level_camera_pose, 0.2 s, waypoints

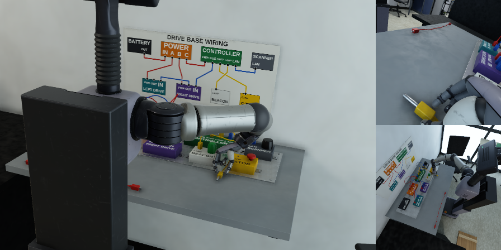R 163 714 1306, -11 90 -42, -96 1 28, 13, tips 12 21 104, 13 57 105, 5 37 62, -8 34 56. Base. Camera 735, 2 38 92, 100 -5 0
R541679577489590458404501528013t500500500i500500500m500500500r500500500 B500500500

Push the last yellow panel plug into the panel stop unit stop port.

R541680576489590458404501528013
